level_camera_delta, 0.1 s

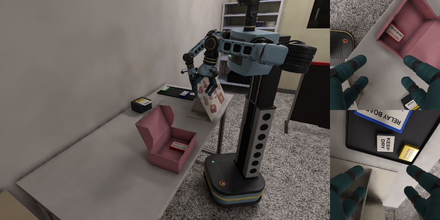R 225 557 1485, 25 97 -6, 21 0 98, 61, tips 18 -38 131, 19 39 131, -19 38 131, -19 -38 131. L 160 356 827, -21 98 -2, -96 -21 -19, 52, tips 19 34 131, 19 -34 131, -19 -34 131, -19 34 131. Base. Camera 1501, -2 48 88, 100 5 0

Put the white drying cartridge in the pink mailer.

R498517500499502497495t500503500i500496500m500496500r500504500 L500500500500500500501t500500500i500500500m500500500r500501500
